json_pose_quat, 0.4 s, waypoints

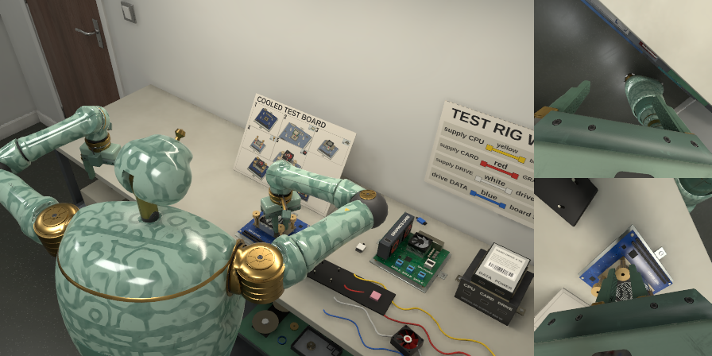R 452 -186 934, 0 0 -100, -62 78 0, 22. L 396 340 1064, 0 0 -100, 0 -100 0, 110. Base. Camera -532 -437 1981, 73 22 -64, 27 -96 -2
{"right": {"position": [0.452, -0.186, 0.934], "rotation": [0.001, -0.328, 0.945, 0.000], "gripper": 0.022}, "left": {"position": [0.396, 0.340, 1.064], "rotation": [0.000, 1.000, -0.002, -0.001], "gripper": 0.110}, "base": [0.000, 0.000, 0.000]}

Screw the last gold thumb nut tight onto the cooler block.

{"right": {"position": [0.452, -0.188, 0.933], "rotation": [0.000, 0.124, 0.992, 0.000], "gripper": 0.016}}
